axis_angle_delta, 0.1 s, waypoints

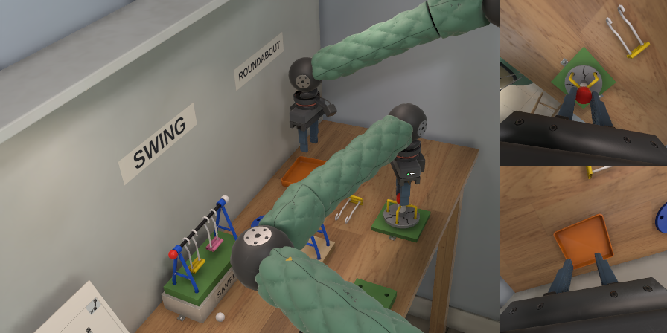R 847 -477 116, 0 0 -100, 1 100 0, 42. L 544 -409 85, 0 0 -100, 61 -79 0, 27. Base. Camera 115 689 980, 52 -64 -56, -81 -58 -10

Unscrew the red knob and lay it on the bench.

right position: -0.1 0.1 0.0; rotation: -0.09 0.34 0.94 0.5
left position: 0.0 0.0 -0.1; rotation: 0.00 0.01 1.00 40.5; gripper: 1.7
base: 0.1 0.0 0.0
